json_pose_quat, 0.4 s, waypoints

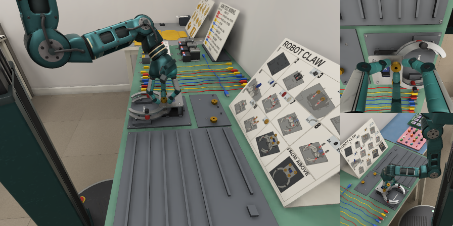R 327 -48 69, -1 0 -100, -50 87 1, 30, tips 0 -24 152, 20 12 152, -20 12 153. Base. Camera 17 -581 446, 43 69 -58, 84 -54 -2
{"arm": {"position": [0.327, -0.048, 0.069], "rotation": [0.006, 0.258, -0.966, -0.002], "gripper": 0.030, "thumb": [0.000, -0.024, 0.152], "index": [0.020, 0.012, 0.152], "middle": [-0.020, 0.012, 0.153]}, "base": [0.000, 0.000, 0.000]}

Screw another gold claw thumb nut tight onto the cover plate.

{"arm": {"position": [0.328, -0.047, 0.069], "rotation": [0.001, 0.589, -0.808, -0.003], "gripper": 0.023, "thumb": [0.000, -0.021, 0.151], "index": [0.018, 0.010, 0.152], "middle": [-0.017, 0.010, 0.152]}}
